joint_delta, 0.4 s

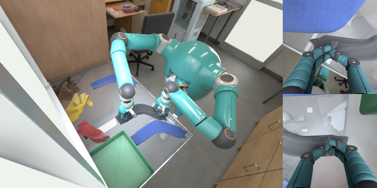R joints 128 46 -98 87 108 -75 68, 546 -55 861, 0 0 -100, 100 -7 0, 0, tips 0 -8 146, 12 4 147, -12 3 147. L joints 106 51 -66 127 -88 94 38, 367 61 861, -1 0 -100, 47 -88 0, 0, tips 0 8 146, 12 -4 146, -12 -3 147. Torso joints 378. Base. Camera 814 228 1574, -50 -38 -78, -71 69 12

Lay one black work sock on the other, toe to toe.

R496495502482501496487538t500478499i500523500m500526500 L496510502513501499502538t500522499i500477500m500475500 B500500500
